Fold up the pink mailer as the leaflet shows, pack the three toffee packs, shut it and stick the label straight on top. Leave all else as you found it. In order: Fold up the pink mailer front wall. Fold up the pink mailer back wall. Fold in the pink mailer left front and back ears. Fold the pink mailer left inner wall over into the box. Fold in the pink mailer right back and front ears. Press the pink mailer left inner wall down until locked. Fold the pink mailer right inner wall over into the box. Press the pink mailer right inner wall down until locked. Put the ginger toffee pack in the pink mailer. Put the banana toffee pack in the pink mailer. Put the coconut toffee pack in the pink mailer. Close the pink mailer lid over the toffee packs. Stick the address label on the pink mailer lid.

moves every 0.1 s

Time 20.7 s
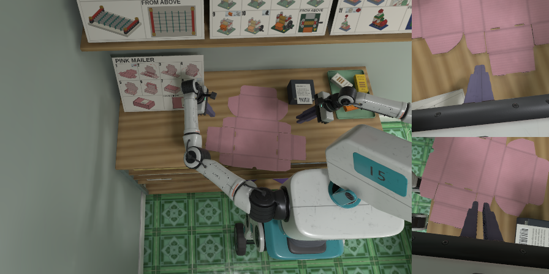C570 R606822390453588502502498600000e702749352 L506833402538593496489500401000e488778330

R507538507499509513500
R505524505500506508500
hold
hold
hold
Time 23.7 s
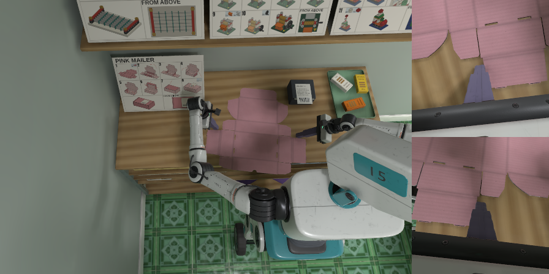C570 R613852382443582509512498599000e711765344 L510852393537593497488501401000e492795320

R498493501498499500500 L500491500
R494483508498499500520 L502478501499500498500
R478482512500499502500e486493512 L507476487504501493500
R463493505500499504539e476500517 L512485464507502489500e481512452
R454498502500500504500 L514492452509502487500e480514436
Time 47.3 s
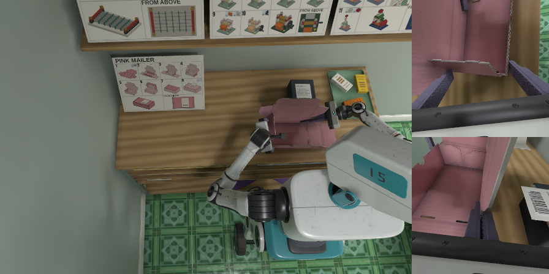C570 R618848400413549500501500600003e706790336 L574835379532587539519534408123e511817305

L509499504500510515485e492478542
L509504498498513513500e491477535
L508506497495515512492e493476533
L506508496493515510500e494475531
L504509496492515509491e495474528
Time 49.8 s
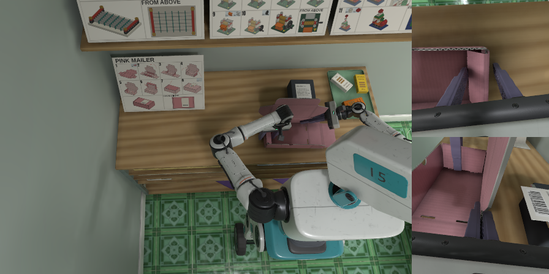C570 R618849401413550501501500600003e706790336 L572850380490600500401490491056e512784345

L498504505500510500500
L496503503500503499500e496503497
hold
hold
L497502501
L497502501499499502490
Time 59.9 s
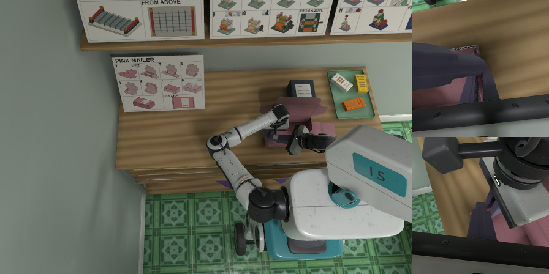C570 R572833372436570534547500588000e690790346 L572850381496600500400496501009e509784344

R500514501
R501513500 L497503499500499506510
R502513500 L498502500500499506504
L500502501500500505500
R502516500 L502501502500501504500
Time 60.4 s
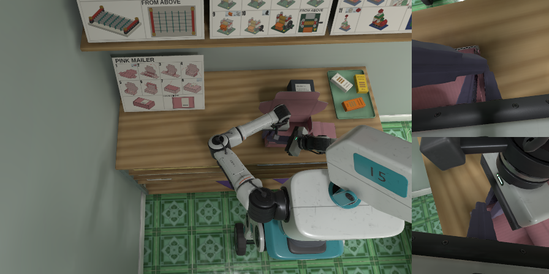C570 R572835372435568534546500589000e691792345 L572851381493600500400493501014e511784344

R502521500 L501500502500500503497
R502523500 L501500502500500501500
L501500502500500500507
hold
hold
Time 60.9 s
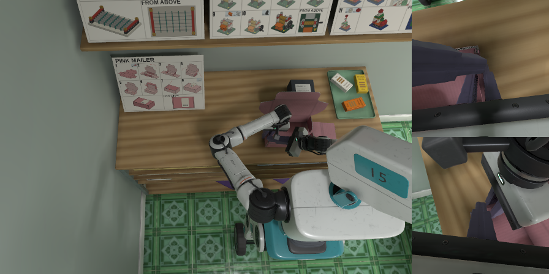C570 R572835372434566535546499589000e691793344 L572851381492600500400492502013e511784345

hold
hold
hold
hold
R504515500
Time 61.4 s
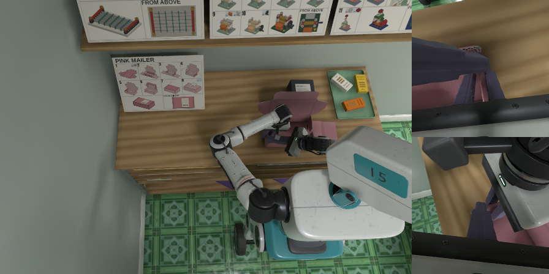C570 R571835372433566535546500589000e691793344 L572851381491600500400491501020e512784345

R504504500e496493507
hold
R501509500 L500500500
R502514500
R502519500
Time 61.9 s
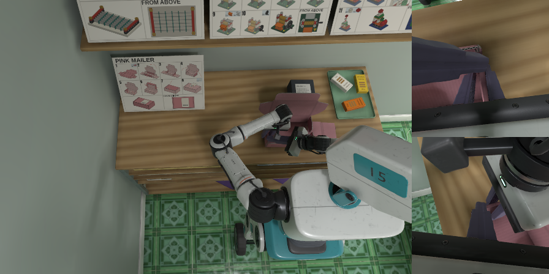C570 R572835372434567534546500589000e691792345 L572850381491600500400491501021e512784345

R502520500
hold
hold
R505502501 L501499503500500495500
R510486501497501496510 L502497505500500491479
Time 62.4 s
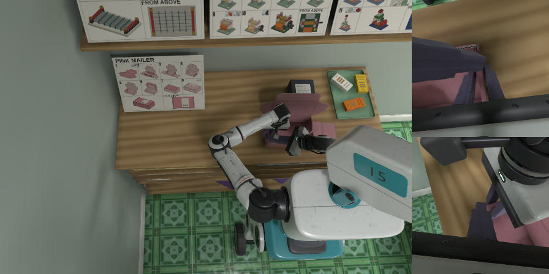C570 R573834372436569534547500588000e691792345 L572850382496600500400496501020e511784344

R521476495499500498506e518481503 L500497503500500494500
R535477488500498499521
R545490491500495500500
R547500498500492501530
R548505501500491501500 L499501501
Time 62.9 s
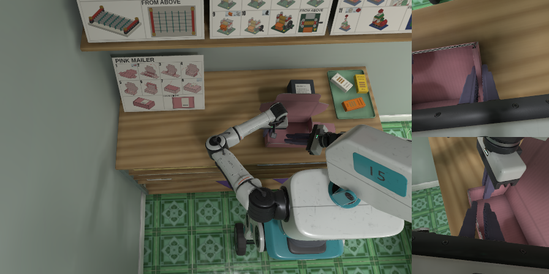C570 R594828369433569528539500592025e710781339 L572849383500600500400500502009e508784343

R549506501500490500540e543467472
R549505501500490500523e537466472
R549505503500491501524
R549506503500491501500
R548505502500491500519 L500500500
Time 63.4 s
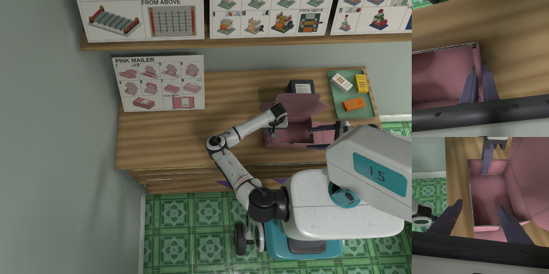C570 R621831370429568517523500597089e730766322 L572849383500600500400500502009e508784343

R548505502500490500500 L500497500
R548505502500490501518 L500495500
R548505501500490501500 L500493500
R547505501500491501511 L500493500
R547508501500492501500 L500493500
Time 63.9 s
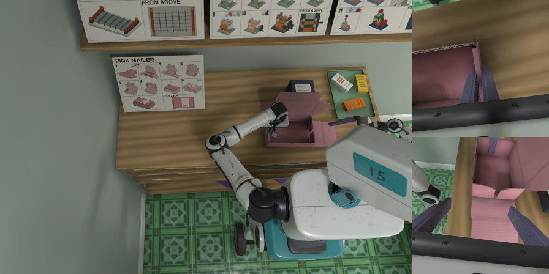C570 R648833371426567504506500600128e736763310 L572846383499600500400499501009e508783344

R547513501500494500500 L500493500499500499500
R545519500 L500493500
R539525499500499500500 L500494500
R525533499 L501493500
R508536500 L501493500
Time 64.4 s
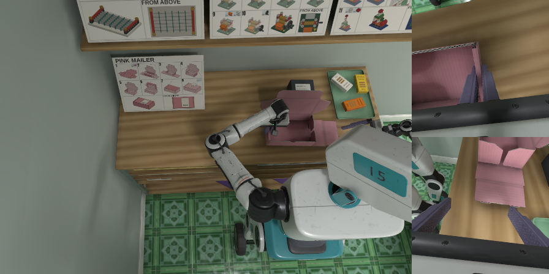C570 R667847371425566501502501600128e736765307 L572843383500600500400500501009e508781344

R493524500
R483508501501500499500e497502508 L500499500
R479501500
R479498501 L500501500
R481490500 L501506500
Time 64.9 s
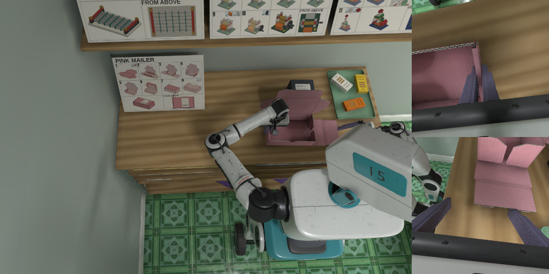C570 R658850372426567502502500600128e734767311 L572842383500600500400500501009e508781345

R482482499500499500500 L502510500
R483480500 L501513500
R482482500 L501513500
R480484500 L500514499
R478487500501500500500 L500513500
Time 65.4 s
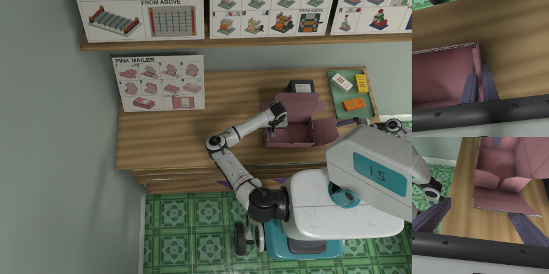C570 R648840372426567502502500600128e735765312 L572849383500600500400500501009e508784343

R478494498504504497500 L501507500
R478501495508508494500 L501505499
R480502496510510494500
R482501496510510495500
R483501496508508495500
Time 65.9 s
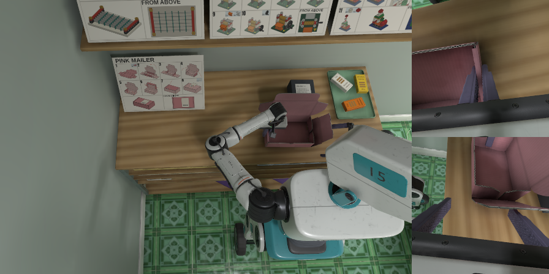C570 R638840369435572523517484597128e736763310 L572849383500600500400500501009e508784343

R484501497507507494500
R484501498506507493500
R484500502506507492500
R484498509506507490500
R488497509504505492500
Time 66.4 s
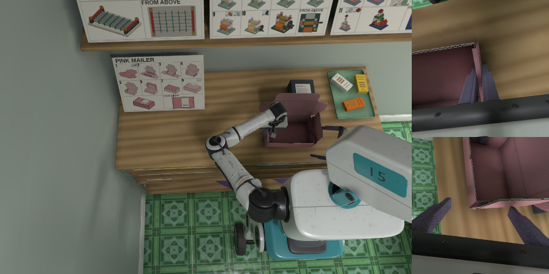C570 R629840370450577539526470592128e731769317 L572849383500600500400500501009e508784343

R495498505502502496500
hold
R500501501500500500500
R500501501
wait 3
R500501501
hold
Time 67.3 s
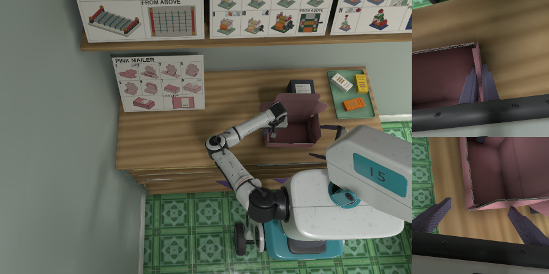C570 R628839371453578541526468591128e730771319 L572849383500600500400500501009e508784343

hold
R499499502500500499495
R496495510499500495500
R493491519498501490500
R491489523498500486500
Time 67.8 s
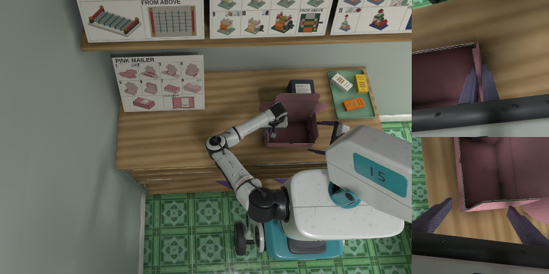C570 R626837376461583540524467591123e726772326 L572849383500600500400500501009e508784343

R492490522499499484493e468493543
R491494512499494484500
R490498504500490485493
R490502499498487486500
R491504497496486488492
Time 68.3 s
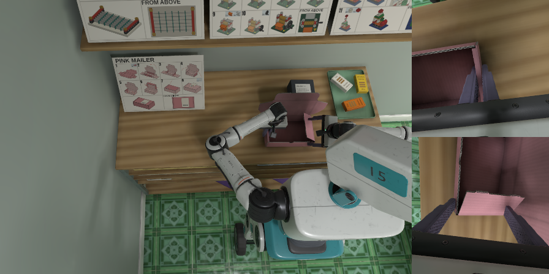C570 R622835380481592533500466594102e710768344 L572849383500600500400500500009e508784343

R493507495494485489500
R494508495493485490491
R496510494492485491500
R498510495491486492491
R500512493491485492500
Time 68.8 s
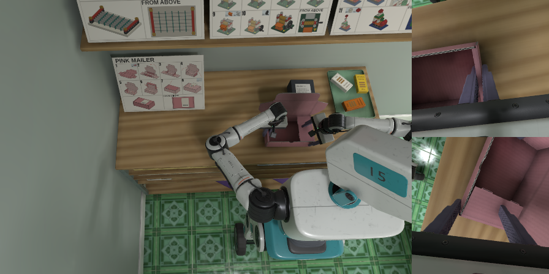C570 R620839377491598515470483594084e700766352 L572849383500600500400500500009e508784343

R502512494492484493496
R504512494493484494500
R506512496494483495500
R508511497495482495500
R509510498495482496494
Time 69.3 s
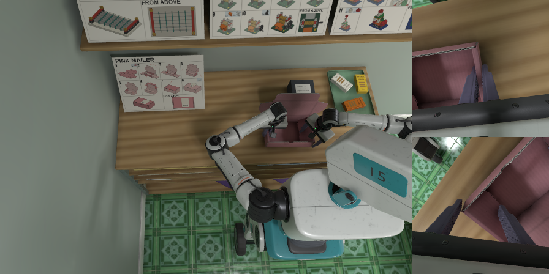C570 R622844375499600502440497580075e695765354 L572849383500600500400500501009e508784343

R508509500496482497500
R507509503497482497494
R506508505497482497500
R505507506497482497495
R504506506498482497500
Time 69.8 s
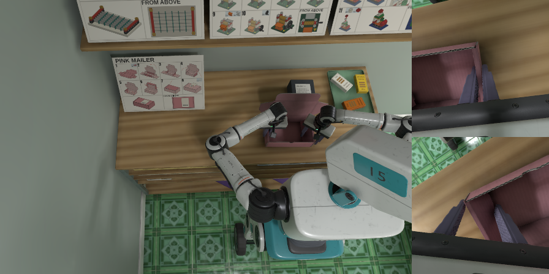C570 R625847376504600497416505554064e693765355 L572849383500600500400500501009e508784343

R504506506499482497497
R503505507499481498500
R502504507499481498497
R501503507500482498500
R501503507500482498500
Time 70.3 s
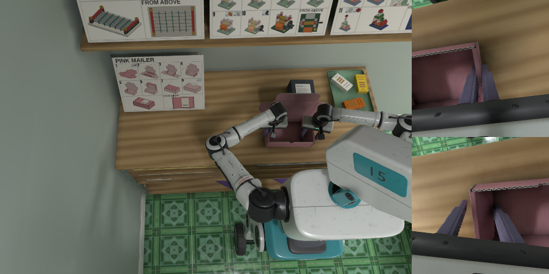C570 R626849380508600498403509521058e690765357 L572849383500600500400500501009e508784343

R501504507500482498500
R502504506500483499468
R503504503500490500500
R504503501500497501500
R505503500
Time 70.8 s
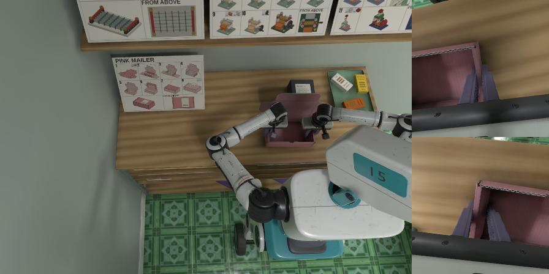C570 R627850382508600500400508501028e690764357 L573849383500600500400500501009e508784343

R504503500500501499490
R503503500500501499490
R502503500499501498490
R502503500499501498490
R500503500500500498493
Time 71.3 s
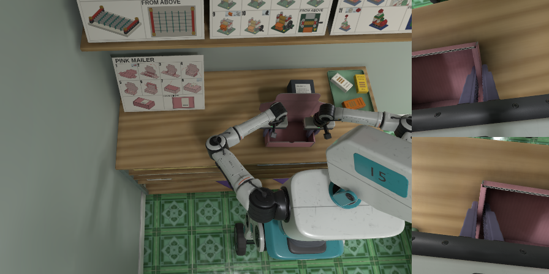C570 R628850382506600500400506501011e691764356 L572849383500600500400500501009e508784343

R499503500500500497494
R498503500500501497494
R498503500500501497495
R498504500500501497495
hold
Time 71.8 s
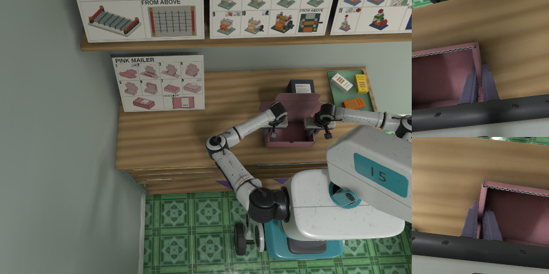C570 R628850382505600500400505501010e692764356 L572849383500600500400500501009e508784343

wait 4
L501503499500501500515
L502501500
L502500500
L502497500
R502503499 L500478500e499494503
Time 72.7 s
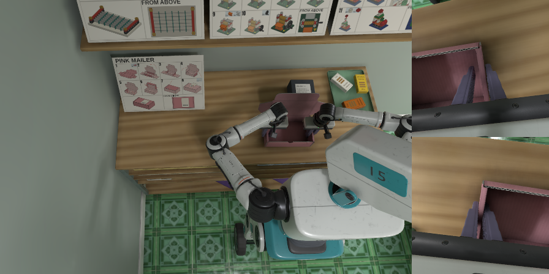C570 R627850382504600500400504501010e692764356 L573849383500600500400500501024e509783344

L500459500e498487506
L505456498500498497500e497486505
L512464496501496493495
L519478493502495489500
L524491491503493486492
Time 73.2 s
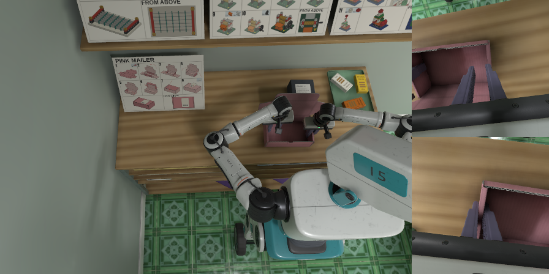C570 R627850382504600500400504501010e692764356 L578830381510599503401510496024e506779345

L527497491503492485500
L528498491503491484496
L527498490503491484500
L527498490504492484497
L527497490504492484500
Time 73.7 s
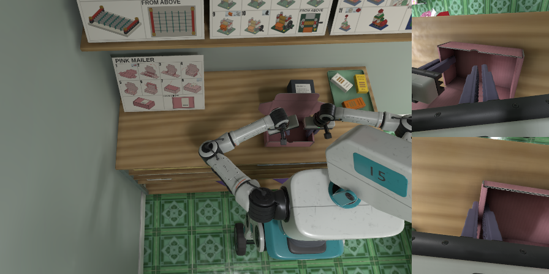C570 R627850382504600500400504501010e692764356 L593828376537592513410539483008e502786337

L527497491503492484500
L527497491503492484500
L527497490503492485492
L527497490504492485500
L528498491504492484500
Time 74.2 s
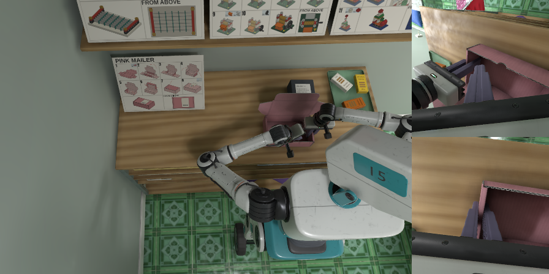C570 R627850382504600500400504501010e692764356 L608826370559576527428564473000e500796328

L531501495503493486500e512527480
L534506501503494489500e521527486
L534513509502496493500
L531517513
L519517510
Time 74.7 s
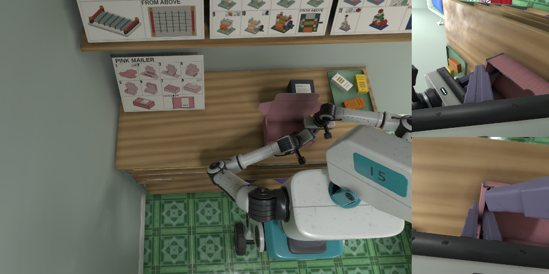C570 R627850382504600500400504501010e692764356 L626831372568564535443577470000e512808324

L506515504
L499514500
R502503499500501495510 L498513500
R503503499500501495503 L498513500
R504503500 L498514500
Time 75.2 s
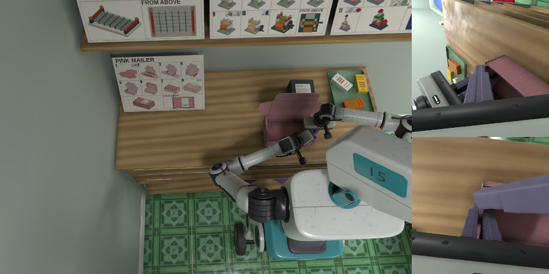C570 R627850382504600500400504501010e692764356 L628834373570562536445578472000e513810322

L498518500
L498521500
L496522500
R501500501500500499506
L497522500
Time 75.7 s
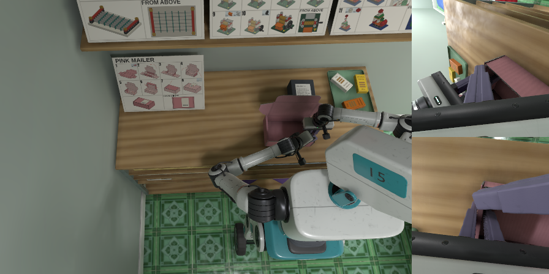C570 R628851382508600500400508501014e691765356 L628835373571560537446580473000e512810321

hold
hold
R501501501
hold
hold
hold
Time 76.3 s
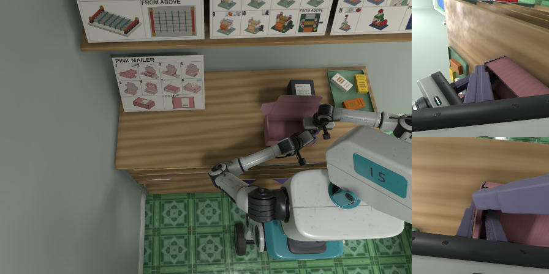C570 R628851382508600500400508501020e691764356 L629835373571560537447580473000e512810321

R499486501499500505504 L494504500
R499471501499500509500 L490487498
R500461501500500506500 L480476492497500503500
R500457499500501502517 L466473487496500500510
R503457495500506500500 L461479491491499497509
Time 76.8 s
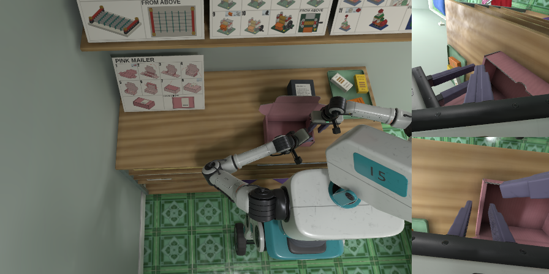C570 R628833381500600500400500503037e697758355 L617826369569564533445577467000e505805322

R508460492501511499518 L465483499486497495514
R511462490501514498500 L469484504484497494500
R512464488501515498516 L469484505484497493511
R512465487501516498500e511477493 L468484505484497493500
R512467488501515498500e510478493 L469484504484497494506
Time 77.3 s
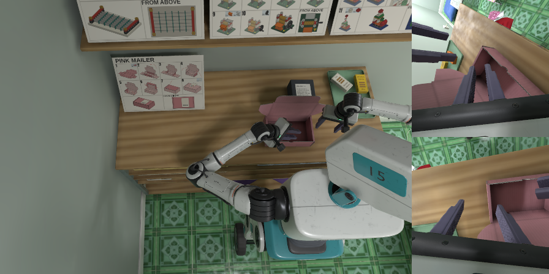C570 R634812376503600503405502530072e704747351 L599817371575563519456569442027e489794318

R508480493500509499500e505489496 L469485504484497494500
R503494498 L470485504484496493507e487489489
R500501500 L470485504484496493500
L471486504485497494500
R499500500500500500500 L482491503491499496500
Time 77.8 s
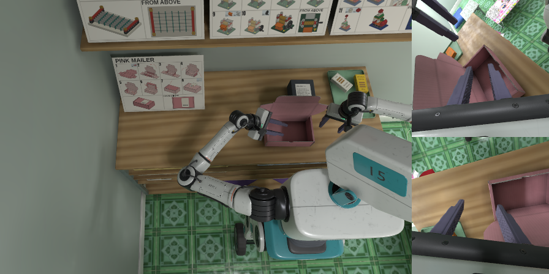C570 R635808374503600503406502535072e705744350 L583809373582557507468554422034e482788313

hold
L501501500499500500500
hold
hold
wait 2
L500500499
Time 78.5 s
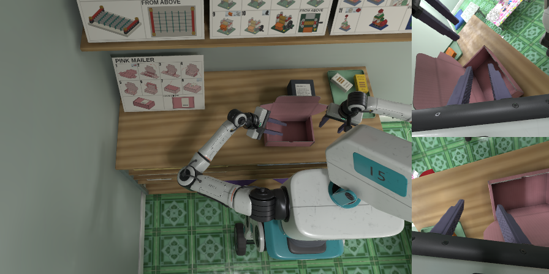C570 R635808374503600503406502535072e705744350 L583808373582557506469553421034e482787313

L500500498
hold
hold
hold
B500500505
B500500518
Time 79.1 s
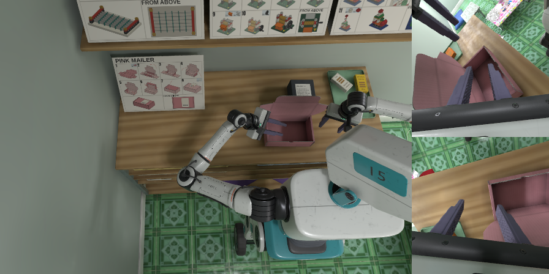C570 R635808375503600503406502535072e704744351 L583808373582557506469553421034e481787312

B500500532
L498500500 B500500536
B500500526
L501500500
hold
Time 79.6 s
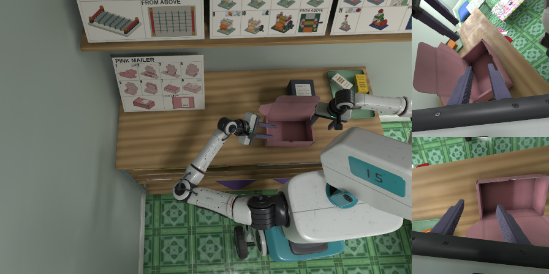C570 R625808377503600503403502526072e696744360 L573808370581557514477553418034e478787300

hold
hold
R500500500
hold
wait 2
R500501500 L500501500
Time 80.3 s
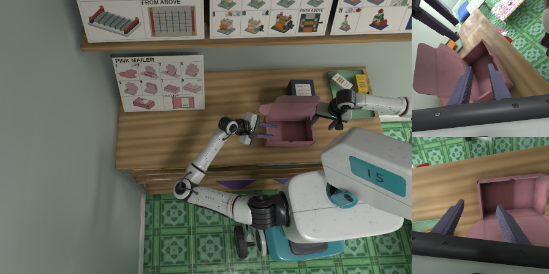C570 R625808377503600503403502526072e697744360 L573808370581557513476553419034e478787301

R500507500e500507500 L500507500e500507500
R500516500e500516500 L500516500e500516500
R500522500e500522500 L500522500e500521500
R500525500e500523500 L500525500e500522499
R500525500e500523500 L500525500e500522499
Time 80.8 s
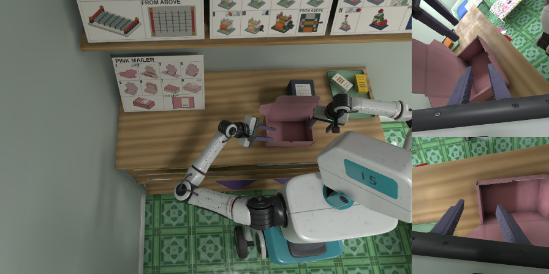C570 R625818377503600503403502526072e697752360 L573818370581557513476553419034e478796300

R500523500e500522500 L500523500e500522500
R500518500e500520500 L500518500e500521501
R500511500e500515500 L500511500e500517502
hold
L500501500
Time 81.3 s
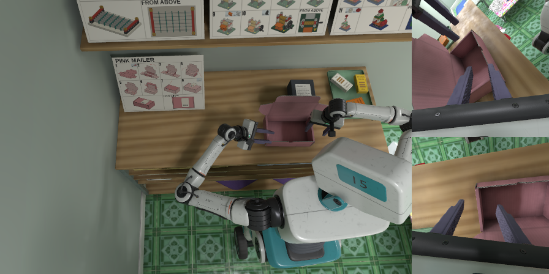C570 R625826377503600503403502526072e697761360 L573826370581557514476553419034e478805301

hold
hold
hold
R520503507501507499500 L491496510493498497500
R540505514502514499500 L482492520487497493500
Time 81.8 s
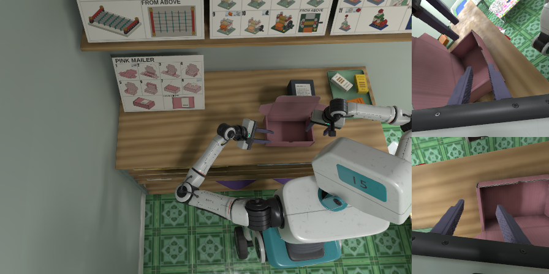C570 R629826378504600504405503530072e699761359 L571825372582556512478550416034e478805301

R547505516502517499500 L479490524484497491500
R546504516501517499500 L479490524484496491500
R544503518501517498500 L479490525485496491500
R543503521502517498500 L480492526485496492500
R539503525502517498500 L481493528484496492500
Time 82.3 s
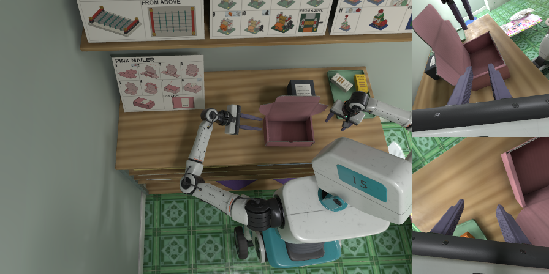C570 R654828388507600505419503559072e714764348 L560820386590544503491525404034e483805312

R535503529502517498500 L483493530484496492500
R531503531502517498500e502498498 L489492536485496492500
R531503532502517498500 L497492539486496493500
R530503533503517498500 L501495526491498496500
R530505532503517498500 L501499509497499499500
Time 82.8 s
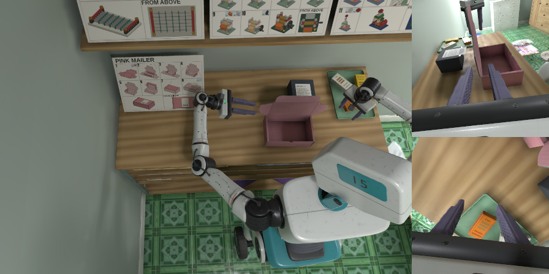C570 R672830405512599505443503582072e715764347 L555816403595530498498500400034e495800329

R529504532503517498500
R529504532502516498500
R529504532502516498500
R527504530503516498500
R517502519502510499500
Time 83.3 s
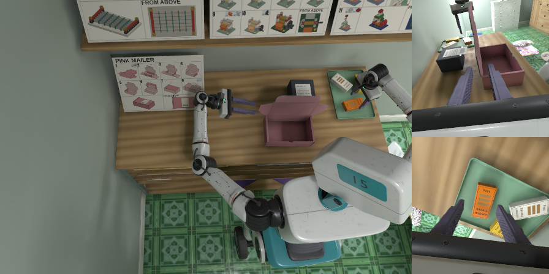C570 R688832422516599504472501596072e709765352 L555816403595531499499500400034e495800329

hold
hold
hold
hold
hold
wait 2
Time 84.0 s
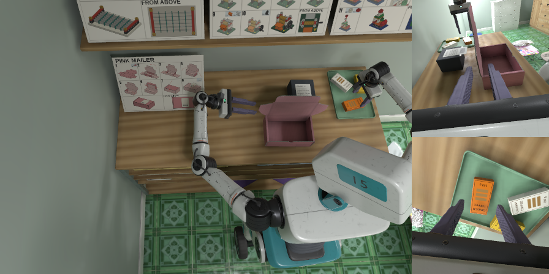C570 R689832424517599504474501597072e708765353 L555816403595531499499500400034e495800329

hold
R503516501500501500500
R506532502
R505534502
R503527502
